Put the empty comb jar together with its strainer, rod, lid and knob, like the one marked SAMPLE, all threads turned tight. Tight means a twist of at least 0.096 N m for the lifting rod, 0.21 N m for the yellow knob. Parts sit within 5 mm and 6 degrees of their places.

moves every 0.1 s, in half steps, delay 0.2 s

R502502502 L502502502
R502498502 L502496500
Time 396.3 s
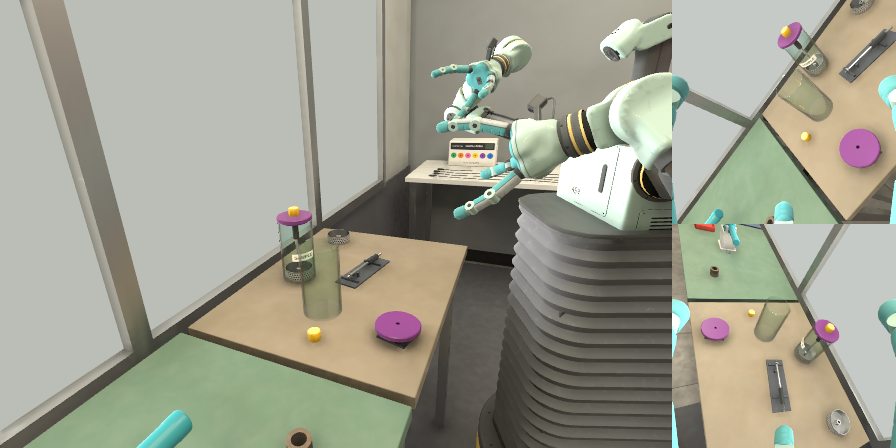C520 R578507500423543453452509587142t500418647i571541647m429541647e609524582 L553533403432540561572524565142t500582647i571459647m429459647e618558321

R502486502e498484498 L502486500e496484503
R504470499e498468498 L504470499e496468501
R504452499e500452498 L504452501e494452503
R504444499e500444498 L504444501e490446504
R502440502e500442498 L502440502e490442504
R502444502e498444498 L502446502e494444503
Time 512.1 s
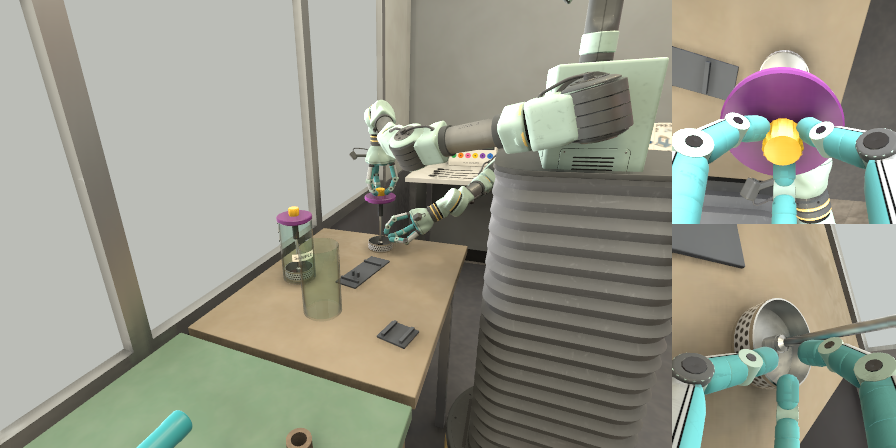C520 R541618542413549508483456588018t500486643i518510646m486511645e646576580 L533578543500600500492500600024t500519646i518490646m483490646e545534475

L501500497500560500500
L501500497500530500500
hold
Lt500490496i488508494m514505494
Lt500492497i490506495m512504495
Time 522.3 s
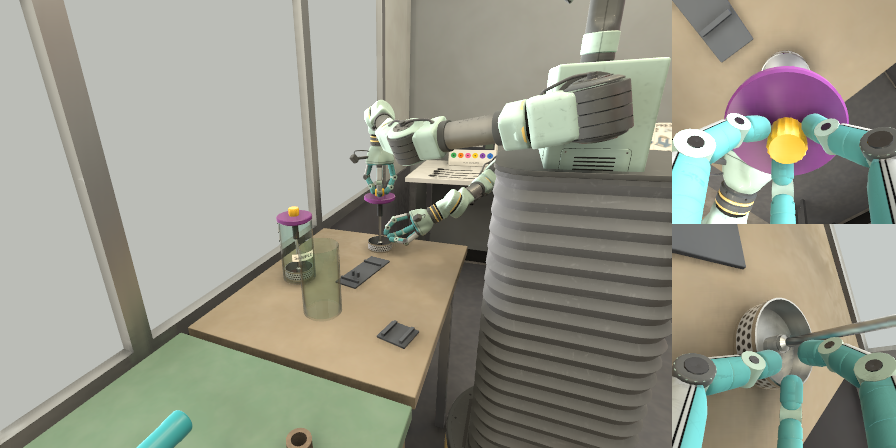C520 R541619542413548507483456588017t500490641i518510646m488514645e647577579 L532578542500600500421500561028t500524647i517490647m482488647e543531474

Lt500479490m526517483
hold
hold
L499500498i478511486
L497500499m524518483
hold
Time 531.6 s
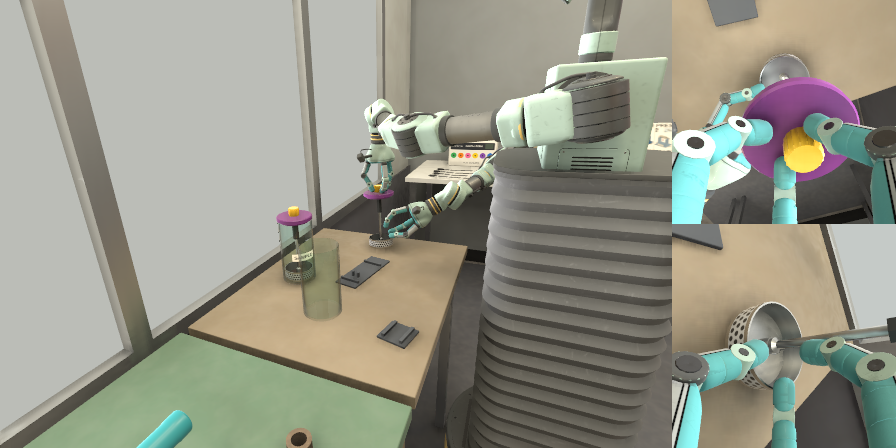C520 R542615548414551508483457589028t500478647i519511646m481511647e649572584 L533577549500600500405500531029t500526647i515490645m478488647e547528480

R501522497e497506495
R501520497e497506495 L501504497i502499500m499499499
R503520498m499499500e498504497 L501504497t500496500i504499502m506503499
R502522499m498498500 Lt500495500m507503499
R503522501t500496502 Lt500495500m506502499
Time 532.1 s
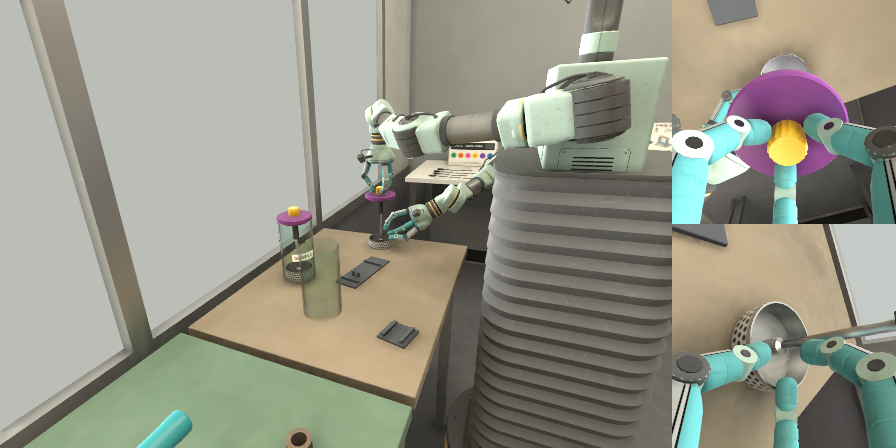C520 R542617548414550507483457589026t500481645i519511646m482512646e649573583 L533577548499600500405500531031t500525647i516489645m478488647e548528480

Rt500494502 L499504498t500499500i499501500m503501499
Rt500493503m496497501 Lt500490496i487508494m514508493
Rt500492503 Lt500481490i476514485m525515484
Rt500491504m495496501 Lt500475486i472517480m532518477
Rt500490504 L500504496t500481490i480512487m525515484
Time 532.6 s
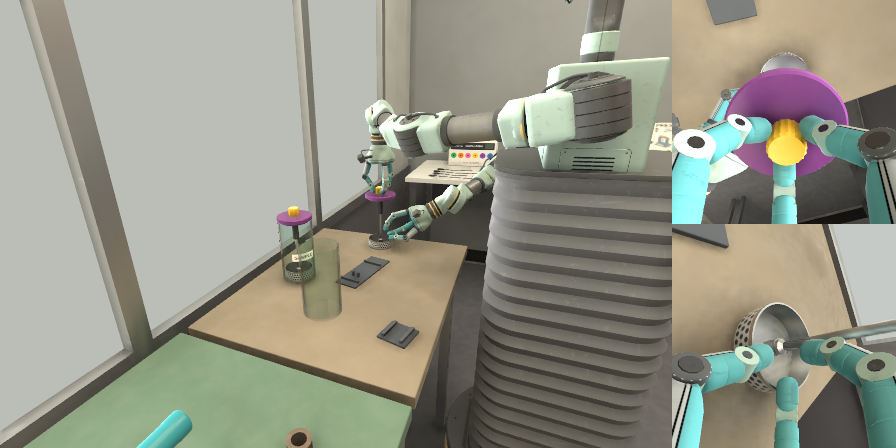C520 R542618548413549507483458589024t500482645i519511646m483513646e649574583 L533578549499600500405500531025t500521647i516491646m481490647e548528480

Rt500489504m494496501 Lt500483492i483511490m522514487
Rt500489504m494496501 L501504497m522515487
Rt500488504m494496501 L501506497t500482491i482512488m523516485
Rt500488505m493496502 Lt500480490i479513486m526518483
Rt500487505 Lt500477488i476515483m529519480
Rt500487505 Lt500476487i475515482m530520478
Rt500486504m492496501
Rt500486504m492497501
L500504496500504500500
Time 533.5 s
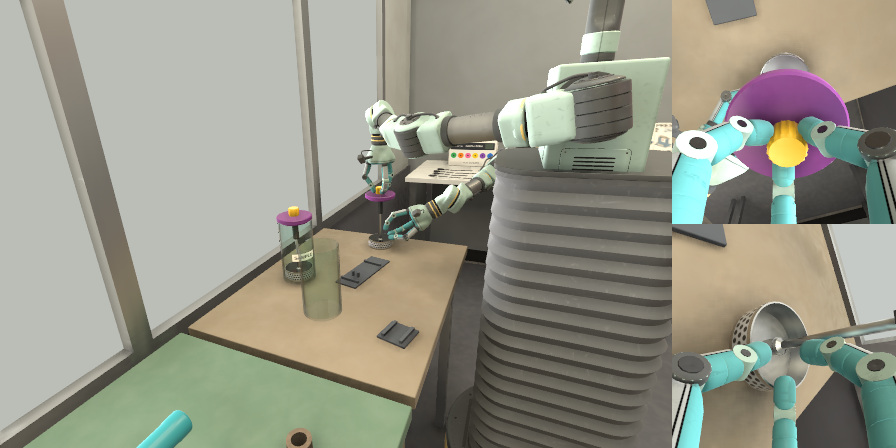C520 R542617548413549507483457589025t500480646i519511646m483510647e649573583 L533578549499600500405499531023t500520646i514491645m482489646e548528480

Rt500486504m491498501 L501504497500518500500
Rt500485504 L501506497500534500500m529521479
Rt500485505m491498502 L500506500500548500500
Rt500485505m491499502 L500506500499556498500i477516483
L500506500499560498500
Rt500484504m490500502 L503506501499562498500i480518484m532517478
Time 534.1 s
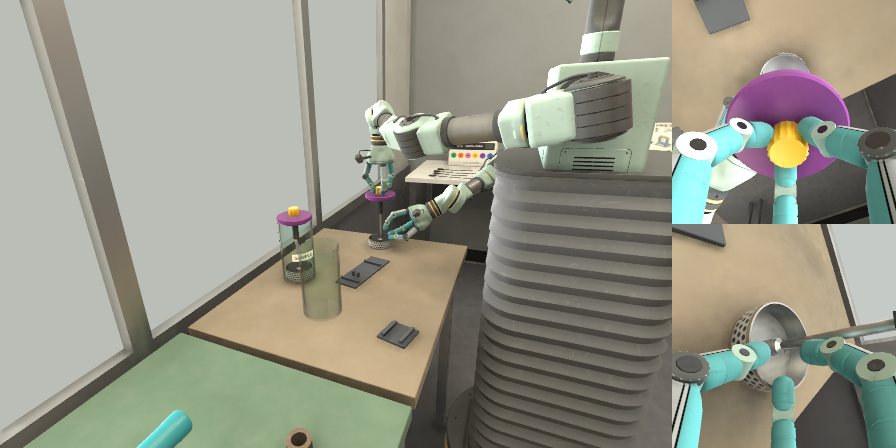C520 R542617548413549507483457589025t500480646i519511646m482509646e649573583 L533578549499600500411499545023t500521646i512490644m481491646e548529480

Rt500484504 L503506501500560500500
Rm490501503 L503506498500558500500i483519486m535514478
Rt500484504 L502506499500554500500
Rm490502503 L501506497500552500500t499476487i484522485m537510478
Rm490502503 L501506497500546500500
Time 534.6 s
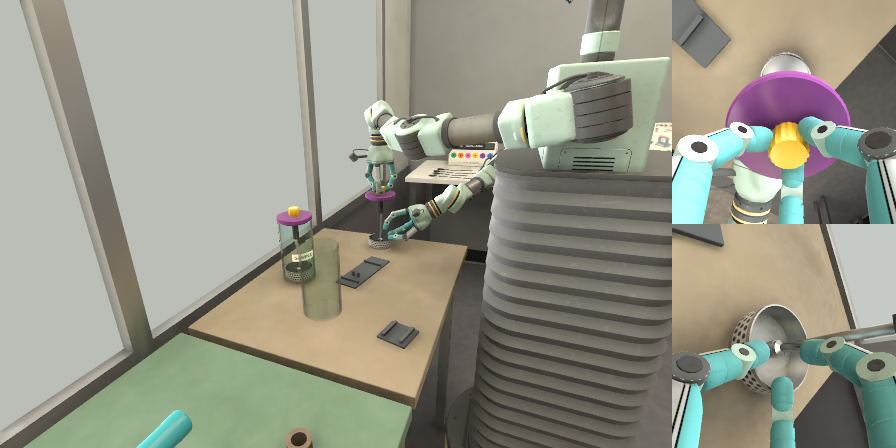C520 R542617548413549508484457589026t500479647i519511646m482509646e649573583 L533578549500600500437499578023t500520646i510488644m478496646e549530481

L502504496498538501500t499476487i487524486m537507479
L501504495498524501500t499476487i487525486m538506479
Rm491502503 L500504496498514501500t499476486i488526485m539505478
Rt500486503 Lt499476486i489527485m539504478
Lt499476486i489528485
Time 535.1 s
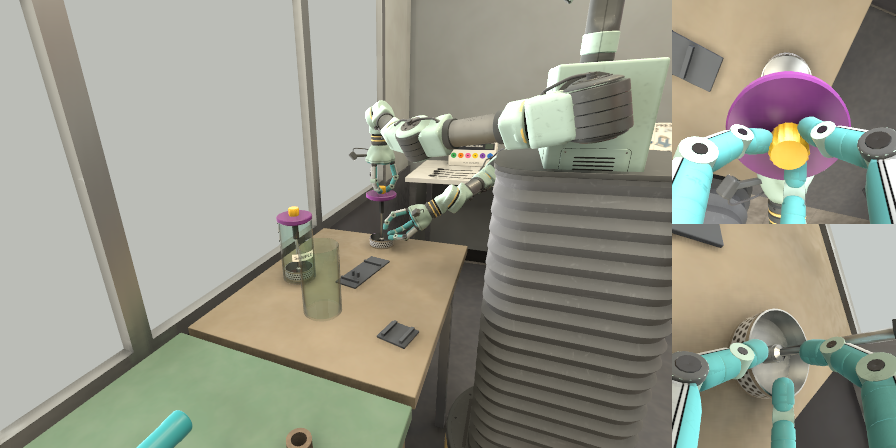C520 R542617548413549508484457589028t500478647i519511646m481510646e649574583 L534578549500600501463499593023t500520646i508487644m477498646e550530481

Rt500487503 Lt498476486m540503478
L497504495500498500500t498476486i490528485
Rt500488503 L499504494500480500500t498476486i490528485m541502477
L500504496500458500500t498476487i489529485
Rm492500502 L500504496498438501500t498476486m540502477
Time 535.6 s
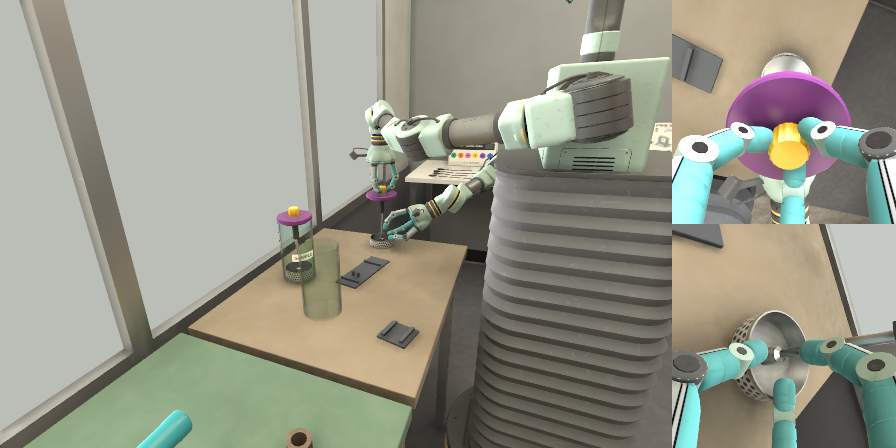C520 R542617548413549508484457589029t500477646i519511646m480512647e649574583 L534578550500600501464499593023t500520646i510489644m477497646e550530481

Rt500489503 L501504497498426501500t498476487i486527484m539504478
L498504497498426501500t498476486i480523482m536507478
Rm491499502 L498502497500432500500t498477487i476519482m533510480
Rt500490503 L497502495500454500500t498477487i473516481m529513480
Rm491498502 Lt498478487i471514481m526516481
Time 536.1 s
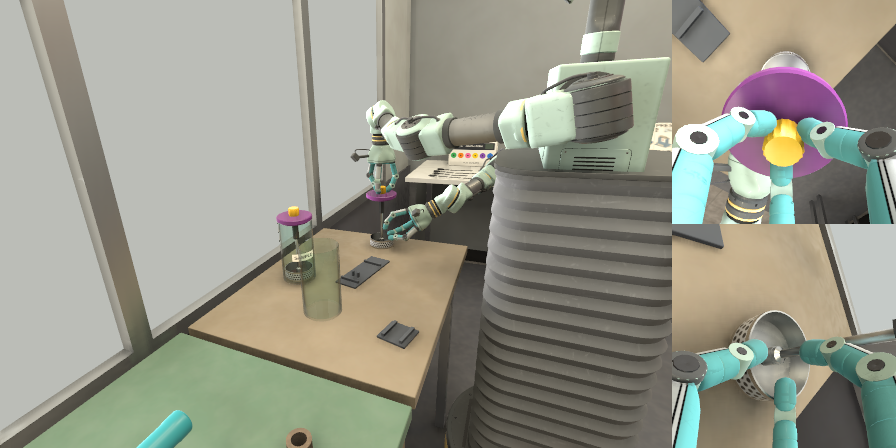C520 R541617548413549508484457589028t500477646i519511646m481512647e648574583 L535578550500600500428500570023t500519645i520497645m486488645e550529482

Lt498478487i470511482m525519481
Rt500491504 Lt498478488i470510482m524520481
Rm491497502 Lt499478488i469509482m524521481
Lt499483492i477509488m520516487
Rt500491503 L498502497500496500500t500494498i492503497m507506497
Rm491496501 L497502499500494500500t500501500i501500500m500499500
Rm491495501 L498500501500492500500t500502499i502499500m499499499
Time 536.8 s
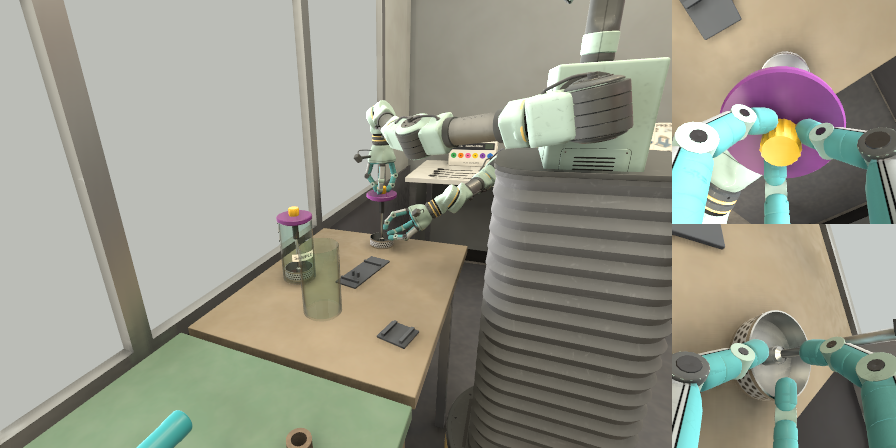C520 R542617548413549507483457589028t500478647i519511646m481513647e649574583 L535578550500600500416500554023t500518645i521498645m488485645e550529481

L500498500500492500500t500503499i503499500m498499499
Li503498500m499499499
Rt500491502m492495500 L502496499t500501500
Rm492494500
Li501500500
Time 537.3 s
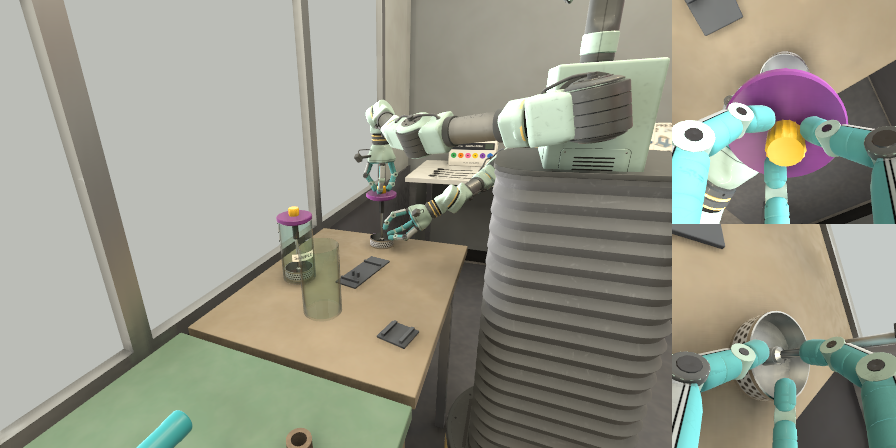C520 R542617548413549507483457589028t500479647i519511646m480512647e649573583 L534578550500600500413500549031t500523644i524497646m485483645e550528482

Lt500499500
Lt500501501i500496501m496501501
Rt500492503m493494500 Lt500503501i499493501m494502501
Lt500500502i493494501m498507502
Rm493493501 Lt500498501m500506501
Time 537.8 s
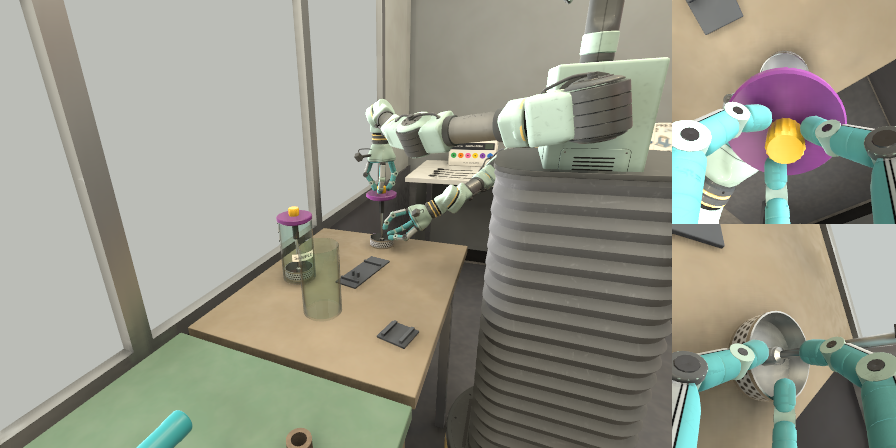C520 R541617548413549507483457589028t500478646i519511646m480512647e649573583 L534577550500600500413500549033t500523645i525494646m483483645e550528482

L502502499t500497501i494500500m502504500
Lt500496500i495502500m505504500
Lt500498500i495502500m500501500
Rt500493503 Lt500497499i497501499m503502499
L501504497t500492496i490506494m510506494
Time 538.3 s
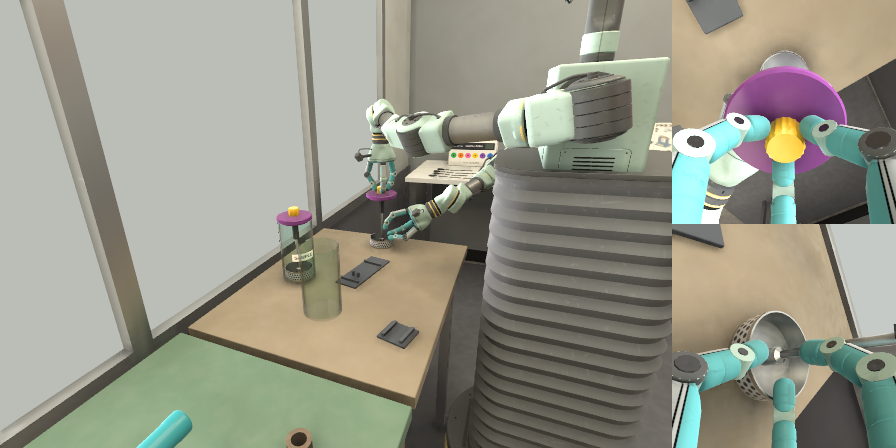C520 R541617548413549508483457589028t500478646i519511646m480511647e649573583 L535577551500600500413500549026t500522647i518490647m482489647e550528482

Rm494493500 Lt500487494i484509490m517510490
Lt500489496i487507493m514508493
Lt500490496m513508494
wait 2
R506518499
R506508499
R506500499
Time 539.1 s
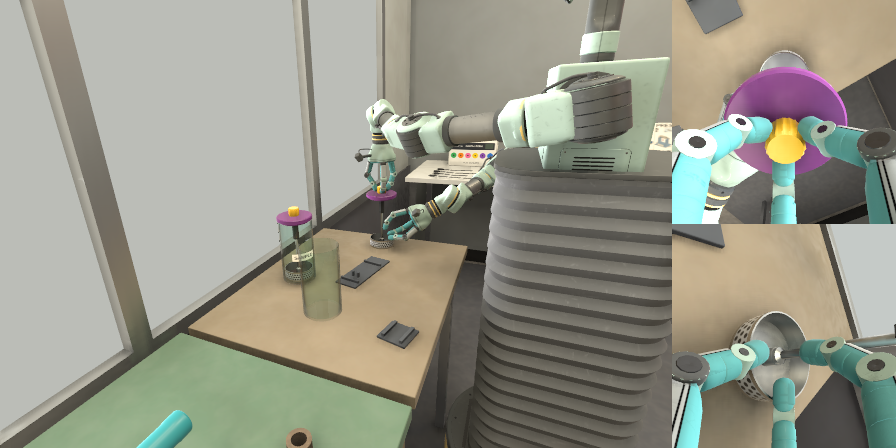C520 R542617548413549507483457589028t500479647i519511646m481511647e649573583 L535577551500600500413500549024t500521646i516491646m483489646e550528482

R510490497
R524484493t500495501 Lt500490495i487508493m514509493
R540478493t500497500 Lt500488495i485509492m516510492
R556470497502496499500t500503499m497498501e537470527 Lt500487494i483510490m517511490
R569464506502492496500t500505498m503504500 Lt500486494i482511490m518511490
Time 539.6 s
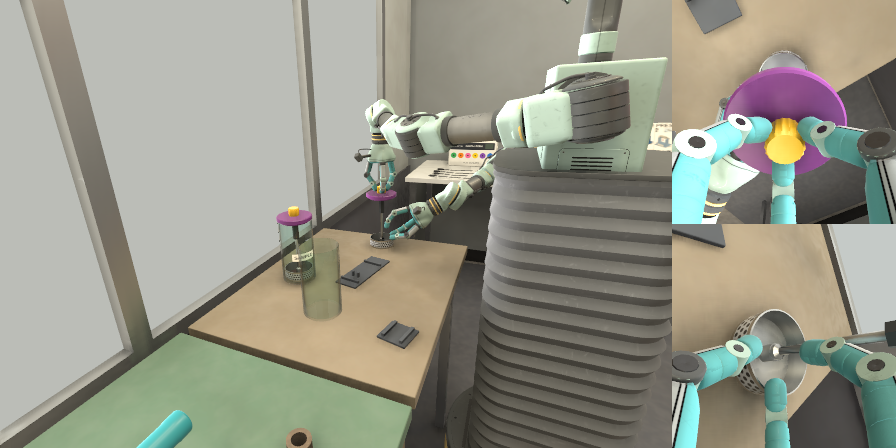C520 R544615548414551508483457589033t500472649i519511646m476505647e649573584 L535577551500600500413500549024t500520646i516491646m483489646e550528482

R573456522503480489500t500505499m506506500
R573454538503468485500t500503499m506506499
R572450551501460483500
R568454553500458484500 L500498496
R558460543499464487500 L501478495
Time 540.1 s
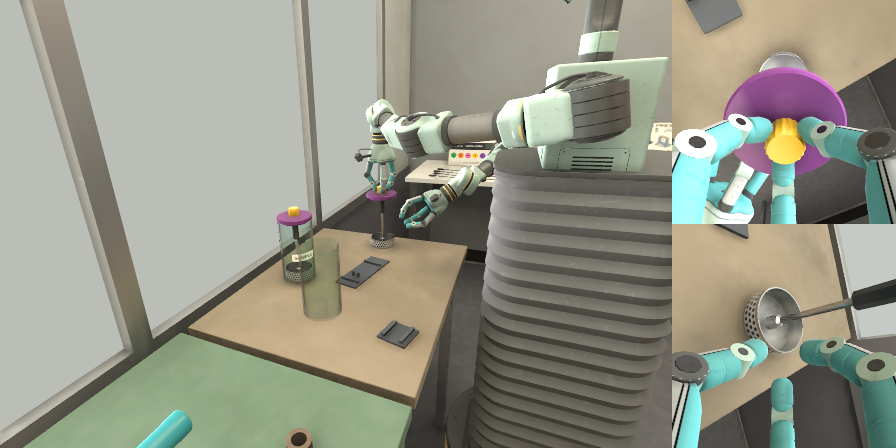C520 R558607552417556498469457585028t500477647i519511646m480510647e660561593 L535577551500600500413500549023t500520646i516491646m483489646e550528482

R542470531499472491500 L501454495
R524482516 L501424495
L501404490501500502500
L495398475
L485402458
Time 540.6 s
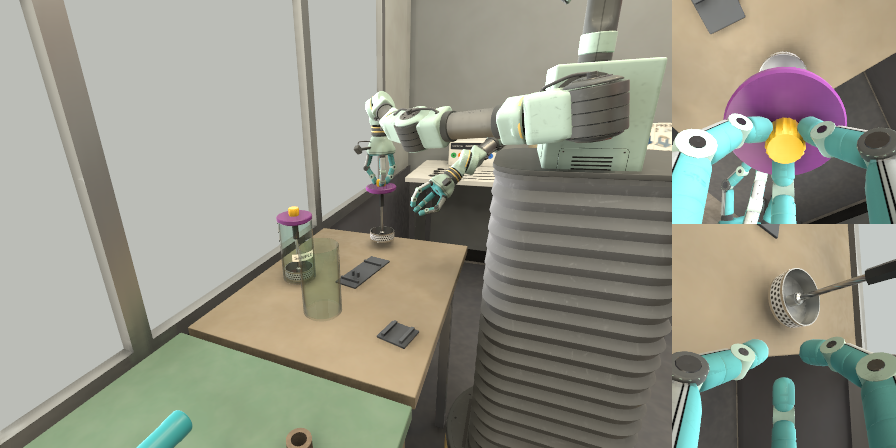C520 R568600560424562481449461576028t500478647i519511646m481511646e670538602 L534569551500600500413500549023t500520646i517491646m483489646e549524482

L470414429
L458426409
L451438394
L448444389
L450448388
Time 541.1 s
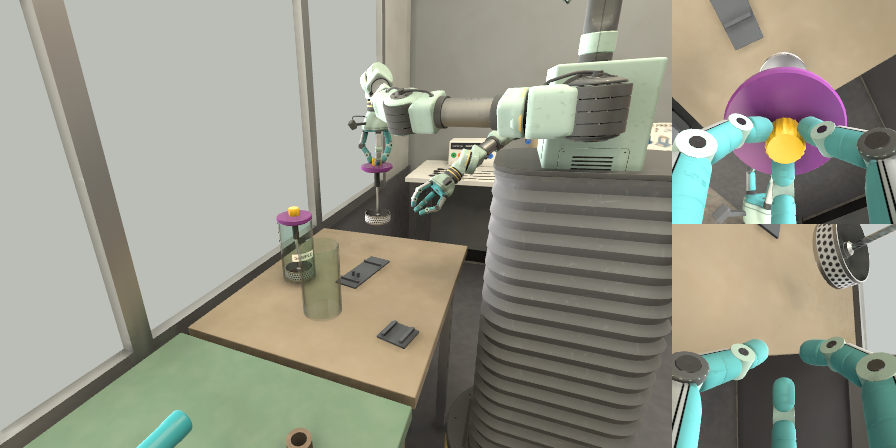C520 R568600560424562480448461576028t500478647i519511646m481511646e670537602 L529550539499600501413499549023t500520646i517491646m483489646e541513474

L450448388e453450400
L449450386e460446401
L446452385e467450401
L445458384e473456400
L445462384e480456403
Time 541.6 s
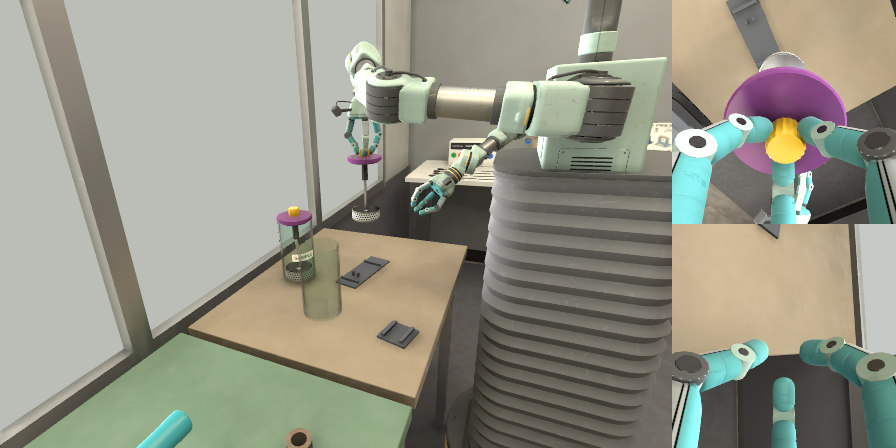C520 R568600560424562480448461576028t500478647i519511646m481511646e670537602 L517539516499600501413499549023t500520646i517491646m483489646e528504451

L445466384
L447470383e491466406
L446474381e494472408
L445478379e498476410
L443482380e502482413
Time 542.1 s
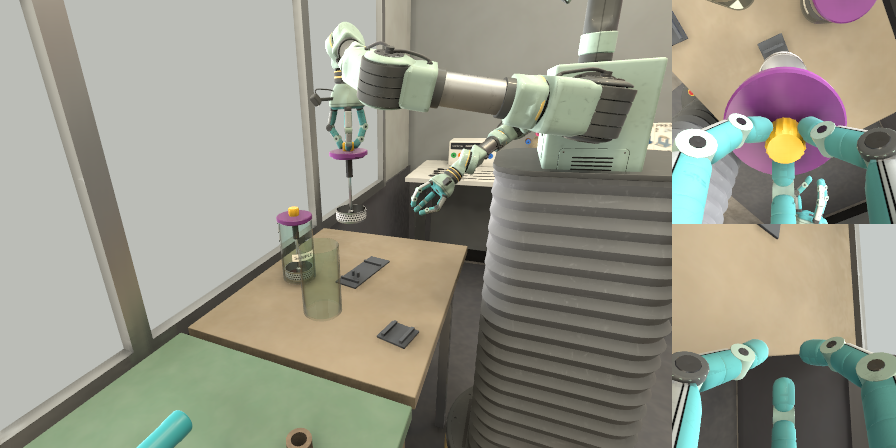C520 R568600560424562480448461576028t500478647i519511646m481511646e670537602 L505531492500600501413499549023t500520646i517491646m483489646e523496428

L443486380e505484418
L443488380
L443488380
L448490389i482509490m517512490e509494441
L456494403e509492453
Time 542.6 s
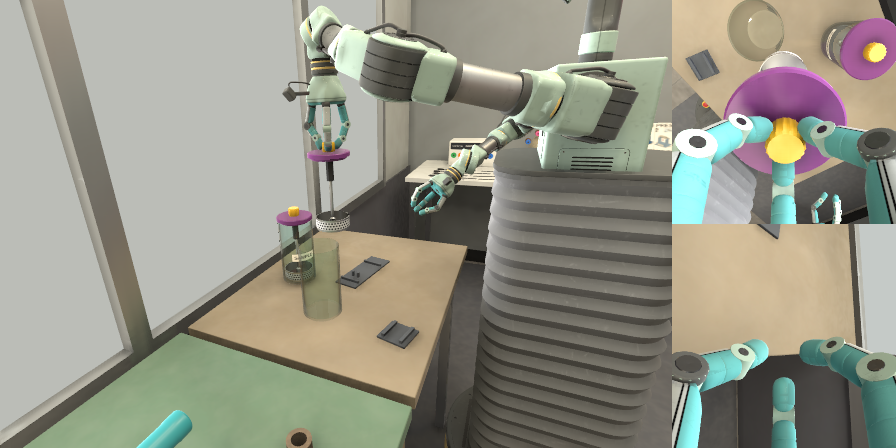C520 R568600560424562480448461576028t500478647i519511646m481511646e670537602 L493528466500600501413499549023t500520646i517491646m483489646e524492408

L471506431e507498468
L484516461
L495518484
hold
hold
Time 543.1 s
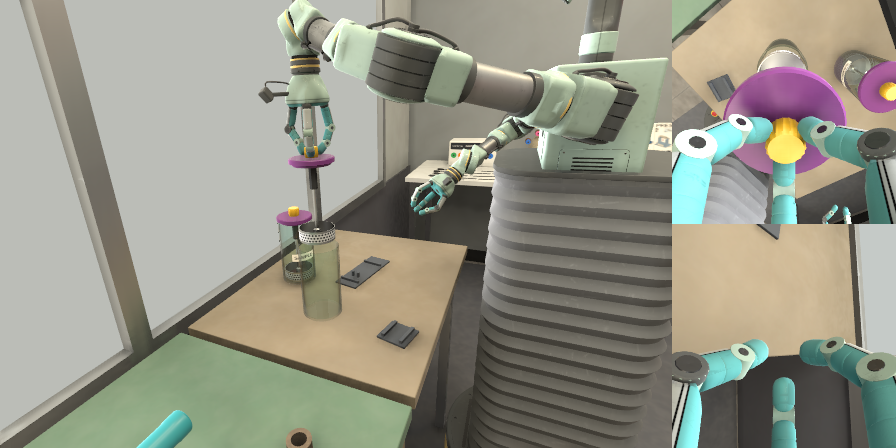C520 R568600559424562480448461576028t500478647i519511646m481511646e670537602 L485528450500600501413500549023t500520646i516491646m483490646e526492397

L503500498
hold
hold
hold
L503500498
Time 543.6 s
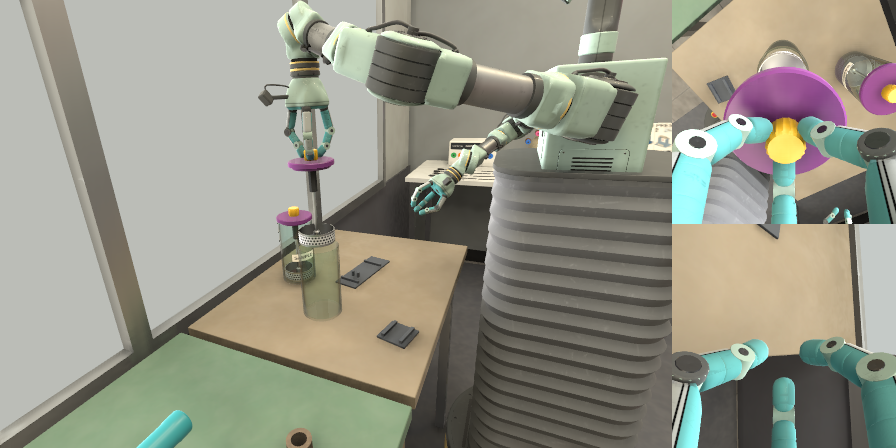C520 R568600560424562480448461576028t500478647i519511646m481511646e670537602 L485529450500600500413500549023t500520646i516491646m483490646e526493396

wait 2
L504500500
L506504499
L506506499t500485493i483510490m518511490
L505510497
L505510497
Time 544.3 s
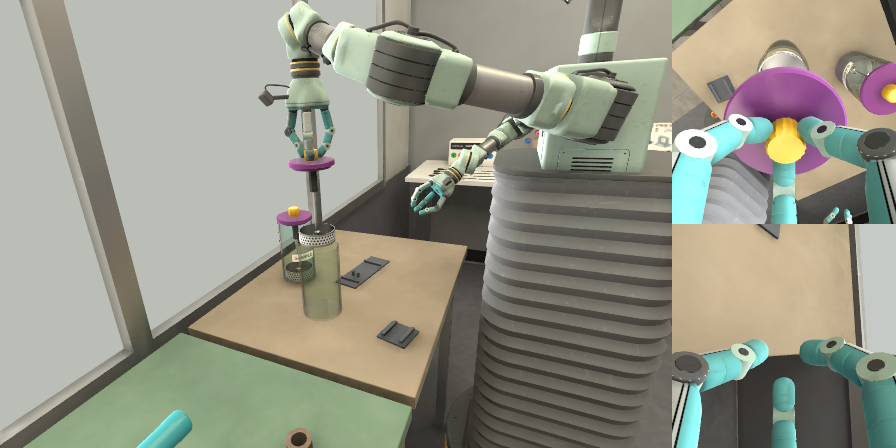C520 R568600560424562480448461576028t500478647i519511646m481511646e670537602 L485529450500600500413499549023t500520646i516491646m483490646e526493396

L505512497501500502500
L503512498
L503514498
L504514500
L504514500
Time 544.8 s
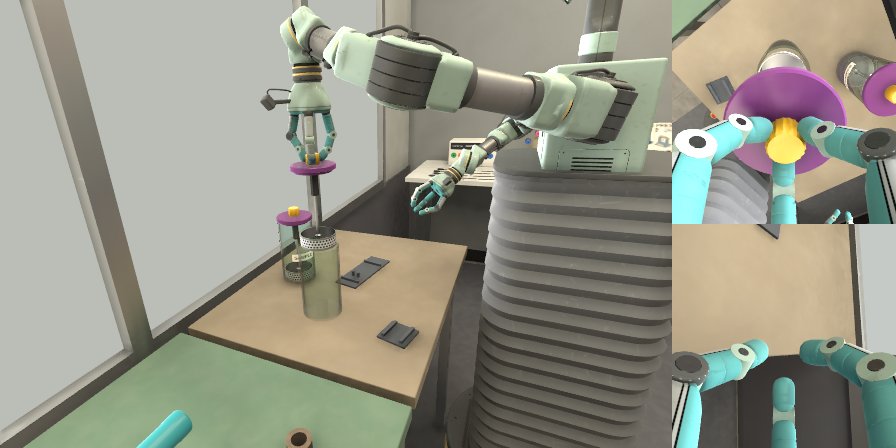C520 R568600560424562480448461576028t500478647i519511646m481511646e670537602 L485532450499600501413499549023t500520646i516491646m483490646e525495395

L502514499
hold
hold
hold
L503500498
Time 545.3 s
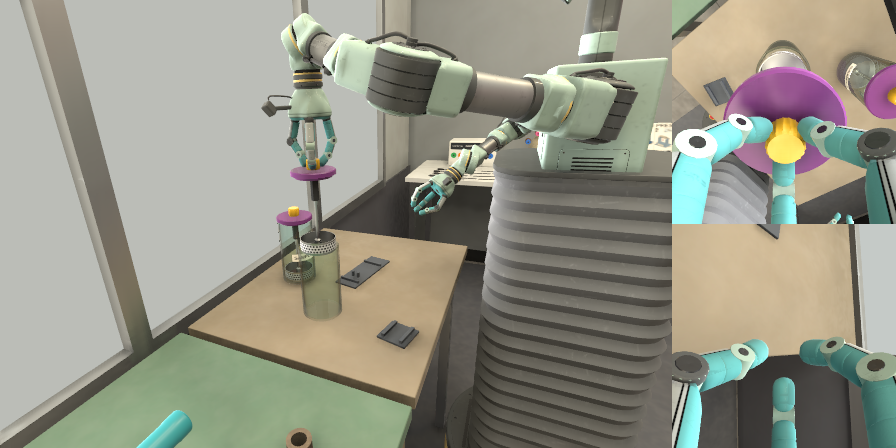C520 R568600560424562480448461576028t500478647i519511646m481511646e670537602 L485535450499600501413499549023t500520646i516491646m483490646e525497394

hold
hold
L503524498
L503548498
L503576498
L502586499
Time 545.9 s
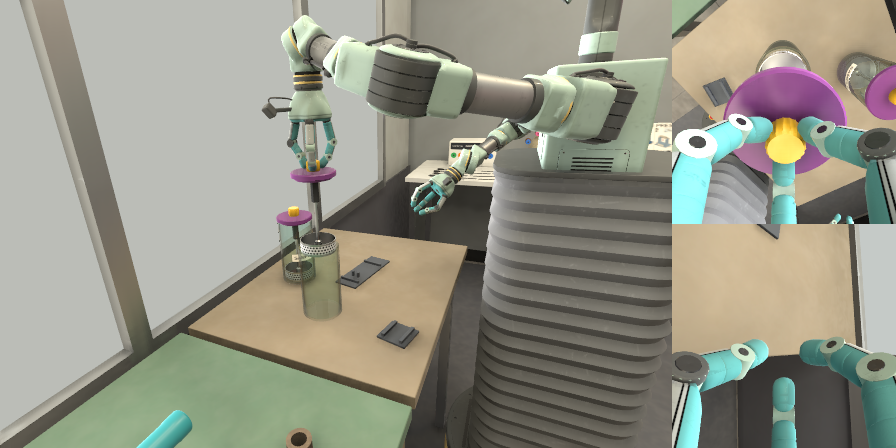C520 R568600560424562480448461576028t500478647i519511646m481511646e670537602 L486536450499600501413499549023t500520646i516491646m483490646e525498394

L502594499
L502594499
L503596498
L503594498
L503588498
